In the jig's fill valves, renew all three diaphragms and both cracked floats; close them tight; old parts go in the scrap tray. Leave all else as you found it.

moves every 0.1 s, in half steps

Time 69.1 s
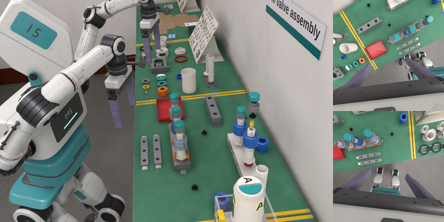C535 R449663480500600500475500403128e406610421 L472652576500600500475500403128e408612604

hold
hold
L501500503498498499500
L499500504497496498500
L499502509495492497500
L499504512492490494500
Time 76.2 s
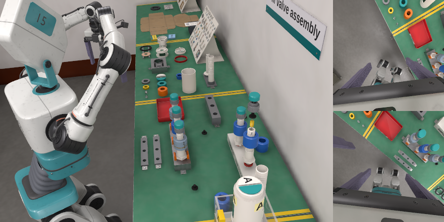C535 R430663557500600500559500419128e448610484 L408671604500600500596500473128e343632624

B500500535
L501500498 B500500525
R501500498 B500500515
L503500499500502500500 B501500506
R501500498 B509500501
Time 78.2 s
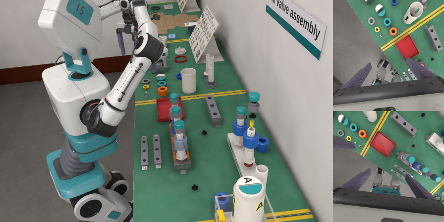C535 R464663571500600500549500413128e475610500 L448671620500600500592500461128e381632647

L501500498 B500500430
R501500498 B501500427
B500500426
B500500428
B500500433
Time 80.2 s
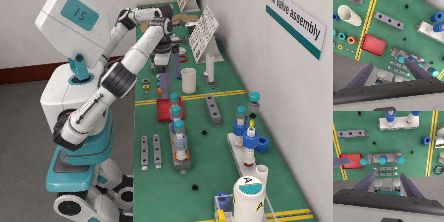C535 R487667517500600500484500401088e455611452 L488672570500600500555500417105e443626628

R542564429500532500468 L517550429500520500460e538506463
R536572437500532500500 L516556435498520499462
R532578447500530500500 L513560443498518499500
R523574463498526499500 L509556460498516499500
R513560477498522499500e504512483 L506548477500512500500
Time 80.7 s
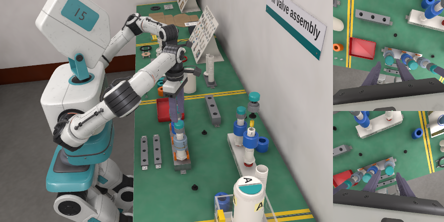C535 R495687503500600500457500410056e458619438 L492688555500600500540500408056e452629619

R504534491 L501526491500506500500
L499508497
R500500500500500500500 L500500500
hold
hold
hold
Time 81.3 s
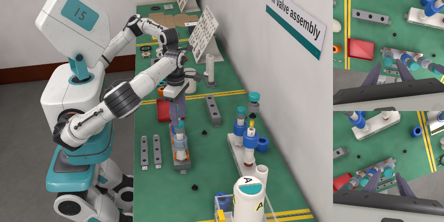C535 R496690502500600500455500411056e458619437 L492690554500600500539500408056e454631618

R499516502 L500516500
R500534500 L500534500
R501542498 L500542500
R500540500 L502540501
R497532501 L499534502
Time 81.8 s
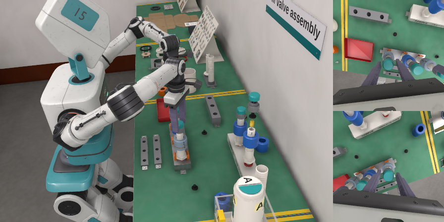C535 R495698502500600500455500411056e460622436 L492698554500600500539500408056e455634620

R500524500500506500500 L500524500498506499500e499506504
R500512500500540500500e494490505 L500512500500540500500e501506503
R500504500500574500500e486476510 L500504500500574500500e505512503
R500500500501588498500 L500500500500588500500
R500500500501592498500 L500500500500592500500
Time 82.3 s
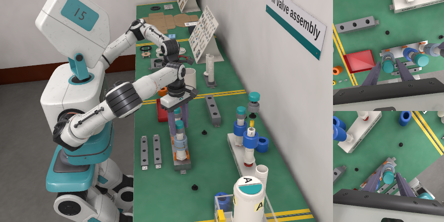C535 R495702502500600500425500434056e458619438 L492701554500600500501500400056e456637621

R500500500500592500500e484476516 L500500500500592500500
R500498500500592500500 L500500500500592500500e504512501
R500498500500592500500 L502500501500592500500
R500500500502584501500e497494505 L501498498500584500500
R502500501500552500500 L500500500500552500500
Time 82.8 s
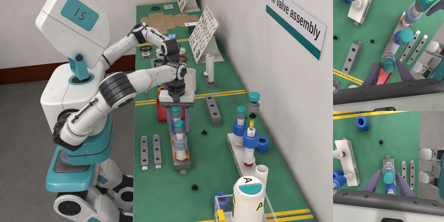C535 R495701502500600500403500524056e455614442 L492701554500600500419500441056e458642621

R500500500500518500500
L499500502501502498500
R500500500500498500478 L500500500501500498478
L500500500500500500500
R500500500500500500500 L500500500
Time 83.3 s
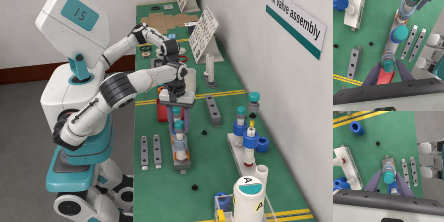C535 R496701502500600500405500531041e455614442 L492701554500600500415500448056e458642621

hold
hold
hold
R500500500500492500493 L500500500500492500500
R500500500500456500500 L500500500500456500492
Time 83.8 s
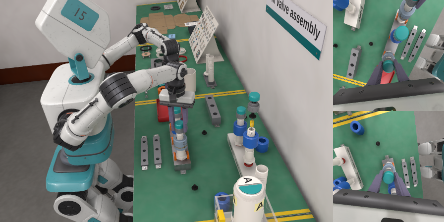C535 R495701502500600500404500529039e455614442 L492701554500600500416500446039e458642621

R500500500500418500500 L500500500500418500500e494482498
R500500500500402500500 L500500500500400500500
R501500498500398500500 L500500500500398500500
R501500498500396500500e515526486 L500500500500398500500e492482497
R501500498500398500500 L500500500500398500500
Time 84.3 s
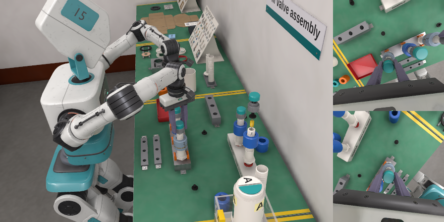C535 R495701502500600500417500444038e460622437 L492701555500600500489500401039e456638620

R500500500498398499500 L500500500500398500500
R500500500498398499500e512520494 L501500498498398499500e491480499
R500500500498398499500 L500500500498398499500
R503500499500398500500 L501500498498398499500
R503500499500398500500e509520494 L501500498498398499500e491478496
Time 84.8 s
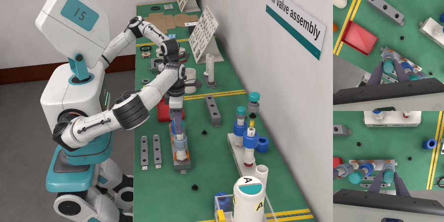C535 R495701502500600500501500400038e463629434 L492701555500600500577500436039e454633619

R500500500498400499500 L501500498498398499500
R500500500499398497500 L503500499498398499500
R502500501500404500512e508518496 L503500499498406499511e489476495
R503500499500442500500 L503500499499442497500
hold
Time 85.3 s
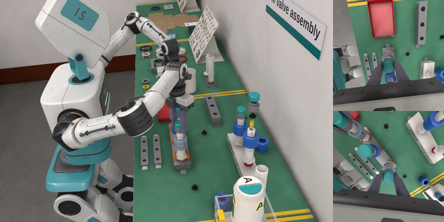C535 R495701502500600500575500434047e466633433 L492701554499600500599501514039e452627618

hold
hold
R500500500500500500500 L500500500500500500500
R498500499500506500500 L500500500500506500500
R500500500500546500500 L500500500500546500500
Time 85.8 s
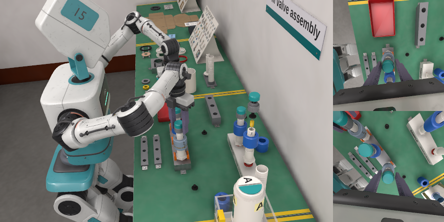C535 R495701502500600500574500433050e465633433 L492701554500600500599500513050e452627618

R500500500500586500500 L497500501500586500500
R499500502500602500500e488476506 L499502502500602500500
R499500502500606500500 L500500500500606500500e508520506
R500500500500606500500 L500500500500606500500
R500500500500606500500 L500500500500606500500
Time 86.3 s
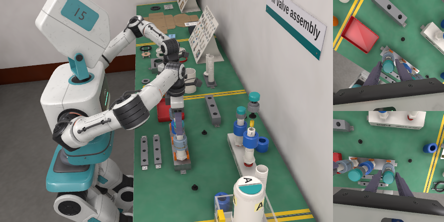C535 R495701502500600500490500401050e463628434 L492701554500600500570500428050e454633620

R500500500500606500500e487474508 L500500500500606500500e506516502
R500498500500606500500 L500500500501606498500
R500498500501606498500e485474511 L500500500501606498500
R500500500500606500500 L500500500500606500500
R500500500502604501500e484472513 L500500500502604501500e507516500
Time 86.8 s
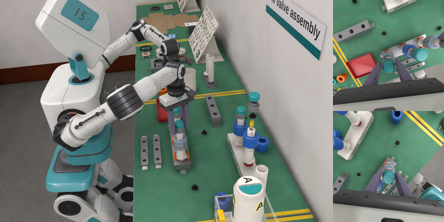C535 R495701502500600500415500448050e459621438 L492701554500600500485500401050e456639621

R502500501501604498500 L500500500500604500500
R500500500500606500500 L500500500500606500500
R500500500500606500500e482472519 L500500500500606500500e506514499
R500500500500606500500e486482513 L501500498501606498500
R498500499500606500500e497498501 L500500500501606498500
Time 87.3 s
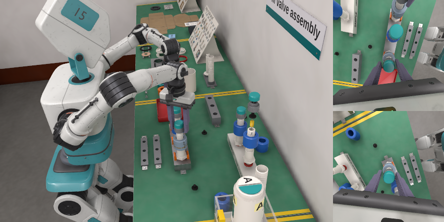C535 R495701502500600500416500554050e455614442 L492701554500600500405500470050e458643621

R500500500500606500500e497498501 L500502500500606500500
R500500500500606500500e500498500 L500502500500606500500
R500500500500604500500e502502497 L500500500500606500500
R500500500500604500500e497498501 L500498500500606500500
R500500500500606500500e499498502 L500500500500606500500
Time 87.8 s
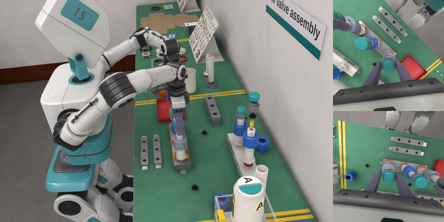C535 R495701502500600500502500600050e455614442 L492701554500600500425500566050e460647621

R500500500500606500500e501502498 L500500500500606500500
R500500500500606500500e501502498 L500500500501606498500
R500500500500606500500e500500500 L500500500500606500500
R500500500500606500500e499498502 L500500500500606500500
R500500500500606500500e497494505 L500502500500606500500
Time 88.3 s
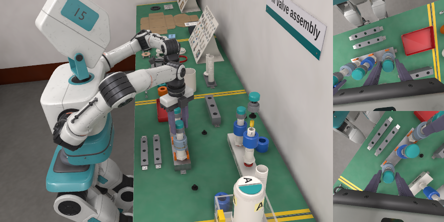C535 R495701502500600500586500550050e455613442 L492701555500600500517500599050e461651621

R500500500500606500500 L500500500500606500500
R500500500500598500500 L500500500500598500500
R500500500500560500500 L500500500500560500500
R500500500500520500500 L500500500500520500500
hold
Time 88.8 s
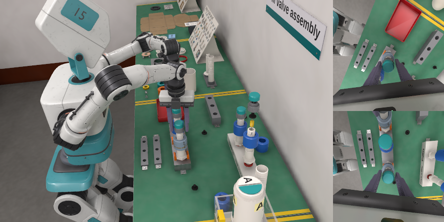C535 R495701502500600500599500485050e452610445 L492701554500600500575500566050e462654620

R500500500500500500484 L500500500500500500484
hold
hold
hold
hold
hold
L500500500500500500492
R500500500500500500493
R500500500500500500504
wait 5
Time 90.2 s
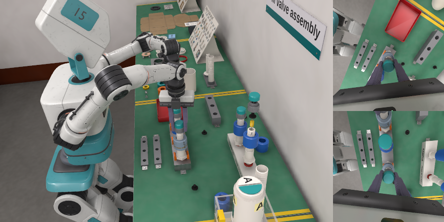C535 R495701502500600500599500485038e452610445 L492701554500600500575500566039e462654620

R500500500500454500500 L500500500500454500500e496488502
R500500500500408500500 L500500500500408500500
R500500500499396502500 L500500500500396500500
R500500500499396502500 L500500500500394500500e496488502
R500500500500394500500 L500500500498394499500
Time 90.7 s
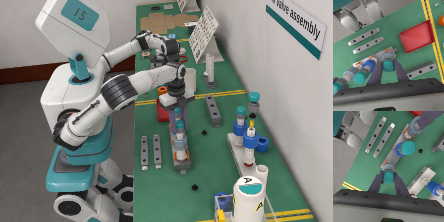C535 R495701502500600500583500556038e456616440 L492701555500600500510500599039e461651621

R498500499500394500500 L500500500498394499500
R500500500500394500500 L501500498500394500500e494482501
R500500500499394502500 L501500498500394500500
R501500498500394500500e513520492 L501500498498394499500
R501500498498394499500 L501500498498394499500
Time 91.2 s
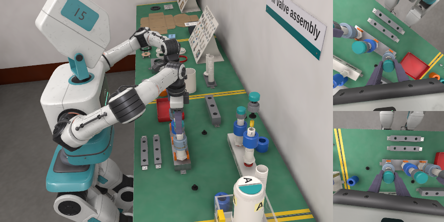C535 R495701502500600501495499600038e461624436 L492701555499600500421499561039e460647621

R500500500498394499500 L501500498499394497500
R501500498498394499500 L501500498499394497500e494482498
R501500498500394500500 L503500499498394499500
R501500498498394499500 L503500499498394499500
R500500500498394499500e508516498 L502500501501394498500e493482500
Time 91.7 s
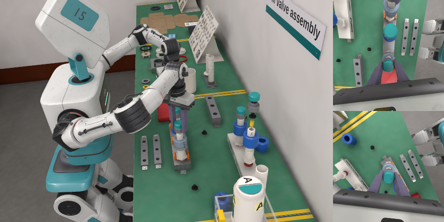C535 R495701502500600500412500548038e464631433 L492701554499600500407499464039e458643621

R500500500498394499500 L502500501501394498500
R502500501500394500500 L502500501501394498500
R503500499500394500500 L502500501501394498500e492478497
R500500500500394500500 L502500501501394498500
R500500500501394498500e505514496 L500500500501394498500
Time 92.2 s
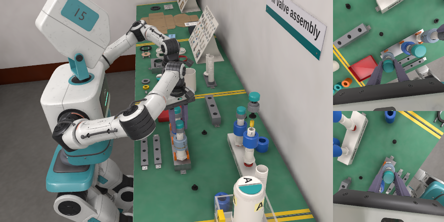C535 R495701502500600500413500450038e467637432 L492701554500600500482500402039e456638621

R500500500500394500500 L500500500500394500500
R502500501500394500500 L500500500500394500500e491476496
R502500501500394500500 L500500500500394500500
R500500500500394500500 L500500500500394500500
R500500500500394500500e504512498 L500500500500394500500
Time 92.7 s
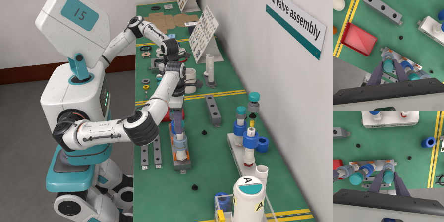C535 R495701502500600500497500400038e469642432 L492701554500600500574500433039e454633619

R500500500501394498500 L500500500500394500500
R500500500500394500500 L500500500500394500500e487476494
R500500500498402499512 L500500500500400500511
R500500500498440499500 L500500500498438499500
R500500500500480500500 L500500500498480499500
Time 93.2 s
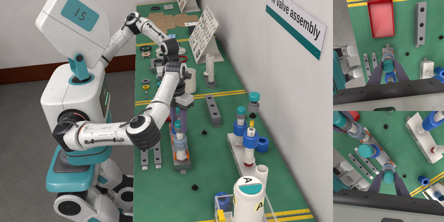C535 R495701502500600500574500433038e470645432 L492701554500600500599500514039e452627618

hold
hold
hold
R500500500500508500500 L500500500500508500500
R500500500500544500500 L500500500500546500500
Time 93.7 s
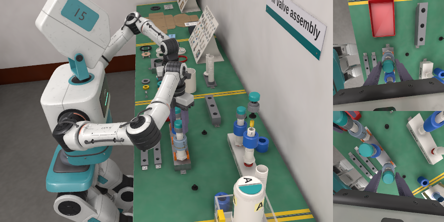C535 R495701502500600500574500432050e470646432 L492701554500600500599500513050e452628618

R500500500500584500500e494480501 L502500501500586500500e508516506
R500500500500602500500 L500500500500602500500
R500500500500606500500 L500500500500604500500
R500500500500606500500 L500502500502606501500e509520504
R500500500500606500500 L502500501500606500500
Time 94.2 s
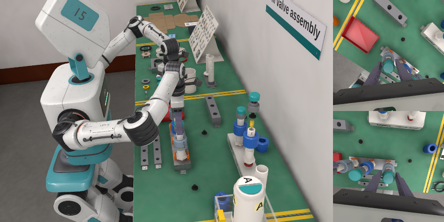C535 R495701502500600500490500400050e469641432 L492701555500600500570500428050e454633620

R500500500500606500500e492478502 L498500499500606500500
R499500502500606500500 L500500500500606500500
R500498500500606500500 L500500500500606500500e507514500
R500500500503606499500 L500500500501606498500
R500500500501606498500 L498500499501606498500
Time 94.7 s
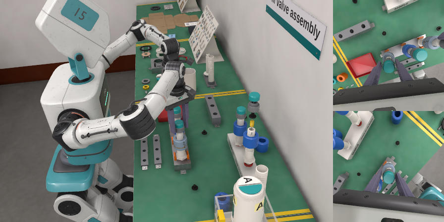C535 R495701502500600500410500456050e467636433 L492700554500600500475500403050e456638621

R500500500500606500500e491478503 L500500500500606500500e507516500
R500500500502606501500 L502500501500606500500
R500500500500606500500 L500500500500606500500
R501500498500606500500e488476506 L500502500502606501500e506514499
R502498501500606500500 L500502500501606498500
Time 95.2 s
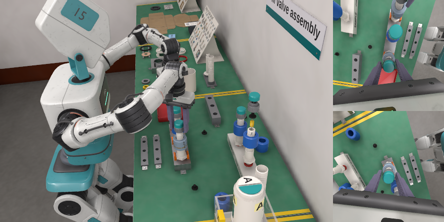C535 R495701502500600500416500554050e464630434 L492701555500600500404500471050e458643621

R500498500500606500500 L498500499501606498500
R500500500500606500500 L500500500500604500500e506514499
R500502500500604500500 L502500501500604500500
R500500500501604498500e483470510 L500498500500606500500
R498500499500606500500 L500500500500606500500
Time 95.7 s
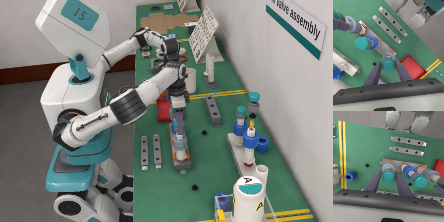C535 R496701502500600500502500600050e460623436 L492701554500600500425500566050e460648621

R498498499500606500500 L500500500500606500500e503510499
R500500500500606500500 L500502500500606500500
R500500500500606500500 L500500500500606500500
R500500500500606500500 L500500500500606500500e503510499
R502500501500606500500e480468522 L500500500500606500500
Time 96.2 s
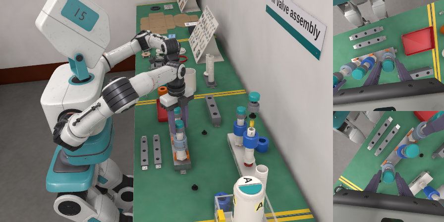C535 R495701502500600500587500550050e456616440 L492701555500600500517500599050e461651620

R499500502500604500500 L500500500501606498500
R500498500500598500500 L500500500500598500500
R500500500500560500500 L500500500500560500500
R500500500500520500500 L500500500498520499500
hold
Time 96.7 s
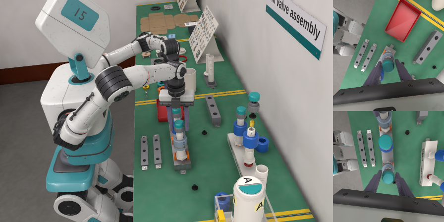C535 R495701502500600500599500485050e452610445 L492701554500600500575500566050e462654620

R500500500500500500484 L500500500500500500484
hold
hold
hold
hold
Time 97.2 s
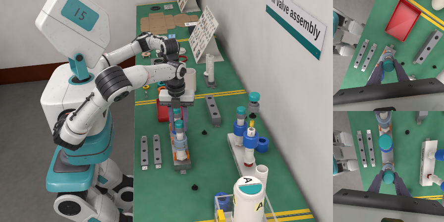C535 R495701502500600500599500485039e452610445 L492701554500600500575500566039e462654620

R500500500500500500493 L500500500500500500492
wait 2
R500500500500454500504 L500500500500454500500e497488501
R500500500500408500500 L500500500500408500500e492474504
R500500500500394500500 L500500500500396500500e489462502
R500500500500394500500 L500500500500396500500
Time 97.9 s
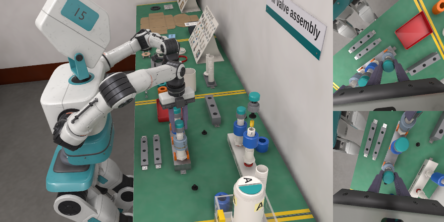C535 R495701502500600500592500539039e455615441 L492700554500600500530500595039e460648621

R500500500500394500500 L500500500499394502500
R500500500500394500500 L500500500499394502500e494484501
R500500500500396500500 L500500500500394500500
R500500500500396500500e513520492 L501500498500394500500
R501500498498394499500 L501500498498394499500
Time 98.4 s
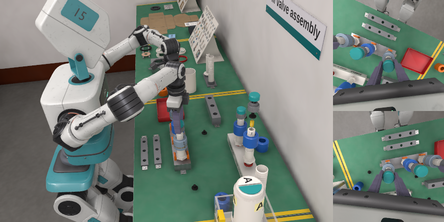C535 R495700502500600501516499599039e460622436 L492700555500600500435499576039e459644621

R501500498498394499500 L500500500498394499500e492480502
R501500498498394499500 L501500498498394499500
R501500498498394499500 L501500498498394499500
R501500498498394499500 L501500498498394499500
R500500500498394499500e511518498 L501500498501394498500e491480499
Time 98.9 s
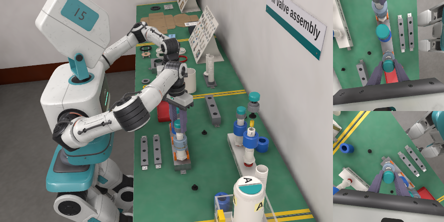C535 R495700502500600501424500565039e464630433 L492700554500600500401500484039e457640621

R502500501498394499500 L503500499501394498500
R503500499498394499500 L502500501500394500500
R503500499500394500500 L502500501500394500500
R500500500500394500500e505514496 L502500501501394498500
R500500500501394498500 L500500500501394498500
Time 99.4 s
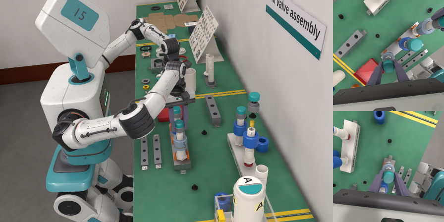C535 R495700502500600500405500469039e466635433 L492700554499600500462500407039e455636620

R500500500501394498500 L500500500501394498500
R502500501500394500500 L502500501500394500500e491478496
R502500501498394499500 L502500501500392500500
R500500500498394499500 L502500501500392500500
R500500500500394500500e504512498 L500500500500394500500e488476492
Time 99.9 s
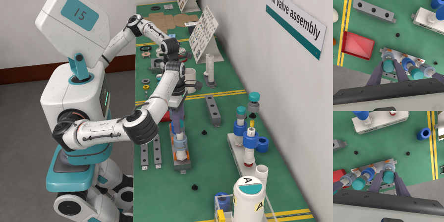C535 R495700502500600500477500403039e469641432 L492700554500600500560500420039e453631619

R500500500500394500500 L500500500501394498500
R500500500500394500500 L500500500501394498500
R500500500500394500500 L500500500500396500500e485468487
R500500500500400500511 L502500501500402500511
R500500500500438500500 L500500500500438500500e490478490
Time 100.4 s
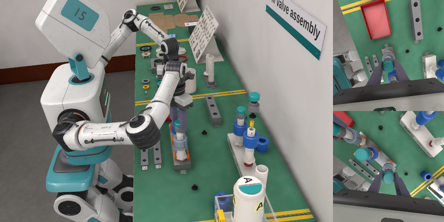C535 R495700502500600500569500428039e470645432 L492700554500600500600500506039e450623616

hold
R500500500498498499500
hold
R500500500500500500500
R500500500500508500500 L500500500500508500500
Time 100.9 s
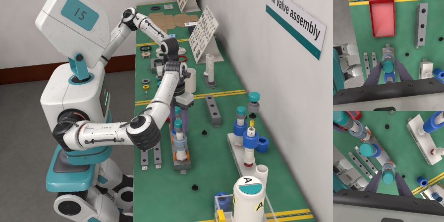C535 R495700502500600500576500435050e470646432 L492700554500600500599500515050e449621615

R500500500500546500500e496488499 L500500500500544500500
R500500500500586500500 L500500500500584500500
R500500500500602500500 L500500500500604500500e512524511
R499500502502606501500 L500500500500606500500
R500500500502606501500 L500500500500606500500
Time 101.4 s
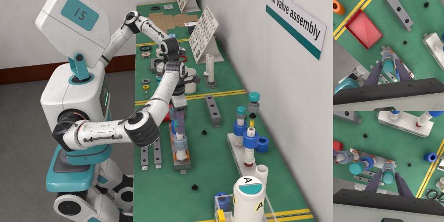C535 R495700502500600500510500401050e469642432 L492700554500600500583500444050e452627618

R500500500500606500500e493480500 L500500500500606500500e510522507
R500500500500606500500 L500500500500606500500
R500500500500606500500 L500500500500606500500
R502500501500606500500e492480502 L500502500500606500500e508518503
R500500500500606500500 L502500501500606500500
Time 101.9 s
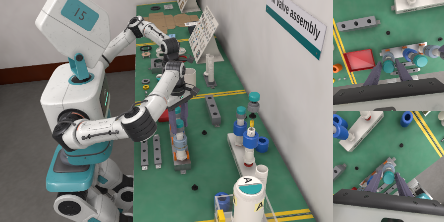C535 R496700502500600500420500439050e467637433 L492700554500600500495500400050e454633620

R500498500501606498500 L500500500500606500500
R500500500500604500500e490478500 L500500500501604498500e508518503
R500500500500604500500 L500500500501604498500
R500498500500606500500 L498500499500606500500
R500500500500606500500 L500502500500606500500e507516500
